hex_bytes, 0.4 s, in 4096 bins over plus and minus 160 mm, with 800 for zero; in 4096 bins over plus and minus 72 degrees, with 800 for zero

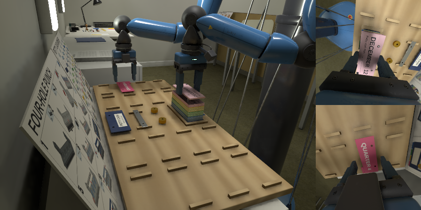R -138 304 960, 1 100 0, -94 0 -33, 71. L 110 260 715, 0 100 0, -94 1 -34, 55. Base. Camera 372, 1 41 91, 100 -3 0

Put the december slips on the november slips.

8008008008008008003E77FF8028488008008007A5800800800
